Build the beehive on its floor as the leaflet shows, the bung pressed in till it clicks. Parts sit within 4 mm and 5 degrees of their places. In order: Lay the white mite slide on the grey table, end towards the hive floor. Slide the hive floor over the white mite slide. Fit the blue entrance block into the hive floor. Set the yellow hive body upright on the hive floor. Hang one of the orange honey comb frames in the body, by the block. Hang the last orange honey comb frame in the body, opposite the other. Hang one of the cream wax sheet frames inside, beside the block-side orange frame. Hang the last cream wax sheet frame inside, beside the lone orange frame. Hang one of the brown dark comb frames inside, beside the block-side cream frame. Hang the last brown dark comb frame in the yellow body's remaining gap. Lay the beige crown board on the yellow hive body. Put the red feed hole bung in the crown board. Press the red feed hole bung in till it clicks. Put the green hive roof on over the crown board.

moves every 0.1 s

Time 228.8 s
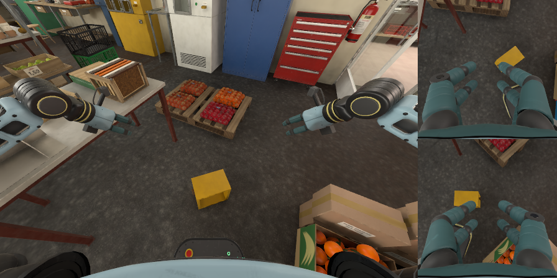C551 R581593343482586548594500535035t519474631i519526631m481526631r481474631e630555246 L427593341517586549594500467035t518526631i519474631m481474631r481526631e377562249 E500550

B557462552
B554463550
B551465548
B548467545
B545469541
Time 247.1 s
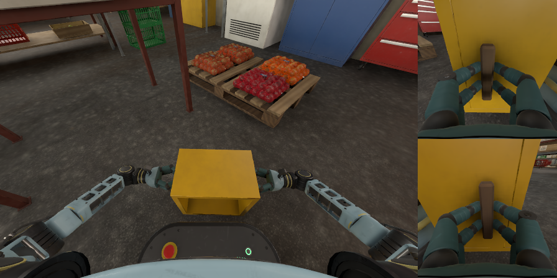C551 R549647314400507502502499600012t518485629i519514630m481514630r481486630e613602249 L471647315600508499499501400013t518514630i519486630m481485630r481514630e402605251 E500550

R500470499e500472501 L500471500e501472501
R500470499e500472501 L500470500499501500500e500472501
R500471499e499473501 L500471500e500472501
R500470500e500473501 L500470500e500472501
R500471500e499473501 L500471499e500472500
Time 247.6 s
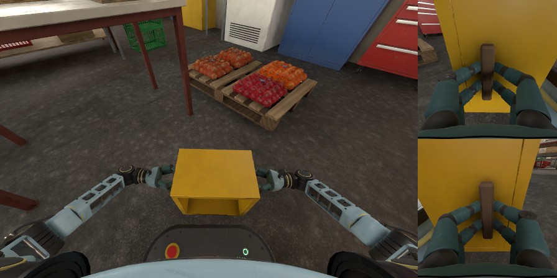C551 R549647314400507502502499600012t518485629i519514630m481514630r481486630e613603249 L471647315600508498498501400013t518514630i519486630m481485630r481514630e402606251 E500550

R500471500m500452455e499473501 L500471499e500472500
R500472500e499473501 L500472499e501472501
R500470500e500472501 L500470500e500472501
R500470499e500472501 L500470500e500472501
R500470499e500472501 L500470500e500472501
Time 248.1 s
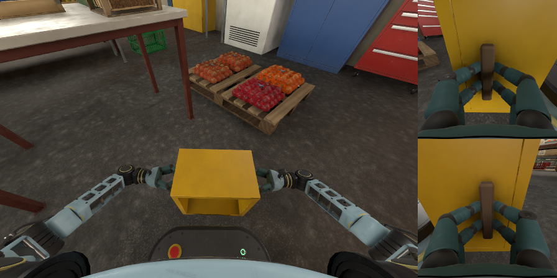C551 R549647314400507502502499600012t518485629i519514630m481514630r481486630e613603249 L471647315600508498498501400013t518514630i519486630m481485630r481514630e402606251 E500550

R499471499e499472501 L500471499e500472501
R499471500e499472501 L500471499e501472501
R500469500e500472501 L500470499e500471500
R500469500e500472501 L500470500e500472500
R500470499e500472501 L500470500e500472501
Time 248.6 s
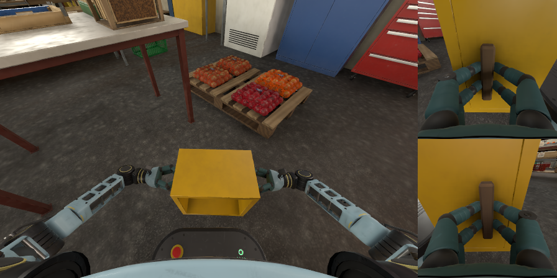C551 R549647314400507502502499600012t518485629i519514630m481514630r481486630e613603249 L471647315600508498498501400013t518514630i519486630m481485630r481514630e402606251 E500550

R500471499e499472501 L500471499e500472501
R500470499e500472501 L500470499e500471501
R500470499e499472501 L500470499e500472501
R500471500e499472501 L500471499t501465476m500549456r500453455e500472501
R500470500e499472501 L500470500e500472501
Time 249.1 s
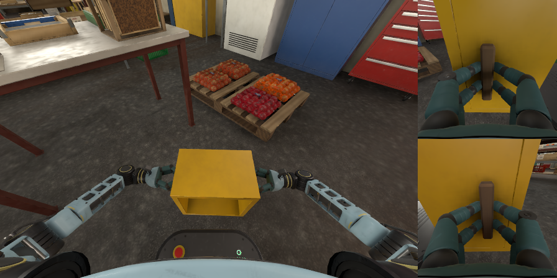C551 R549647314400507502502499600012t518485629i519514630m481514630r481486630e613602249 L471647315600508498498501400013t518514630i519486630m481485630r481514630e402605251 E500550

R500471500e499473501 L500471500e501472501
R500470499e500472501 L500471500e500472501
R500471499e500472501 L500471499e500472501
R500470499e500472501 L500471499e500472500
R499471499e499473501 L500471499e500472500
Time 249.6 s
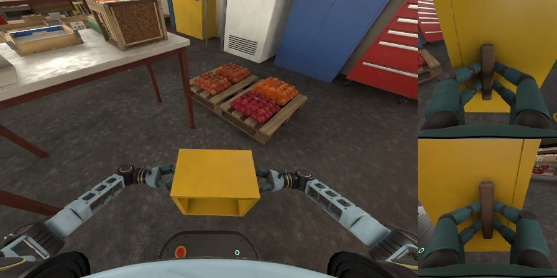C551 R549647314400507502502500600012t518485629i519514630m481514630r481486630e613603249 L471647315600508498498501400013t519514630i519486630m481485630r481514630e402606251 E500550

R499470499e499473501 L500470499e500472500
R500470499e499472501 L500470499e500472501
R500469500e500472501 L500469499e500471501
R500470500e500472501 L500470499e500472501
R500471500e499473502 L500471499e500472501
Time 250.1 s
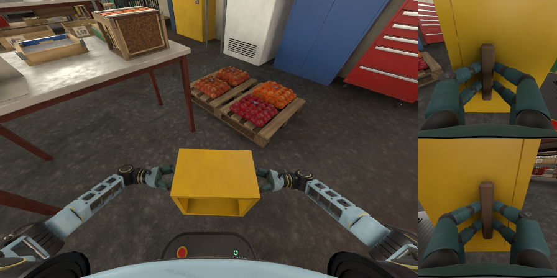C551 R549647314400507502502500600012t518485629i519514630m481514630r481486630e613603249 L471647315600508498498501400013t519514630i519486630m481485630r481514630e402606251 E500550

R500471499e499473501 L500471499e501472501
R500472499e498473502 L500472499e501472502
R500475499e497473503 L500475499e503473502
R500478499e497476503 L500479499e503476503
R500483499e498482502 L500483500e503482502
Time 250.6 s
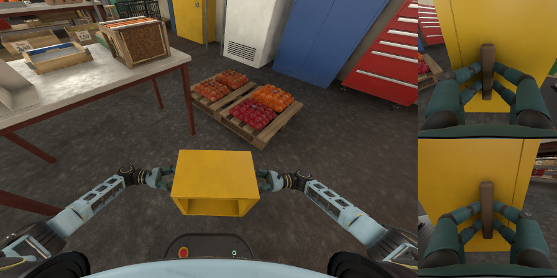C551 R549649314400507502502500600012t518485629i519514630m481514630r481486630e612604249 L471649315600508498498501400013t519514630i519486630m481485630r481514630e403606251 E500550

R500487499e498488502 L500487499e502488502
Re499494501 L500491499e501493501
R499494499 Le500496501
hold
Rt500534478i500453458m500452454r500547457
hold
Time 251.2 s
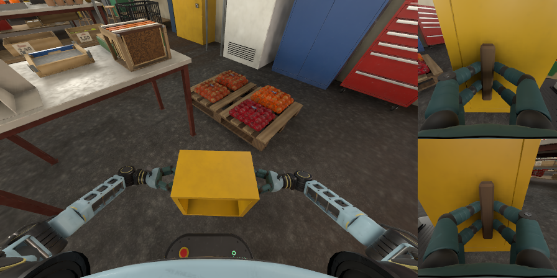C551 R549649314400507502502500600012t518485629i519514630m481514630r481486630e611603249 L471649315600508498498501400013t519514630i519486630m481485630r481514630e403606251 E500550

hold
R499494500503500501500 L500494500502501500500
R499490501507499501500 L499490500506500500500
R498484502513499500500 L498484501512500500500
R498480502517499500500 L498479501517500499500t500465477r500453454
R497476502521500500500 L498476502520500499500
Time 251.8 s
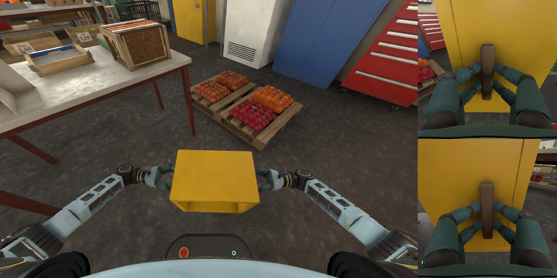C551 R548647315400507502501491600012t518485629i519514630m481514630r481486630e612603249 L471646316600508499499509400013t519514630i519486630m481485630r481514630e402605250 E500550

R497475503522500500500 L497474502522501499500
R497474503523499500500 L497473502523500500500
R497473503523499500500e506494497 L497473502523500499500
R497473503524499500500e506494497 L497473502523500499500
R497473503524499500500e506494497 L497473501523500499500
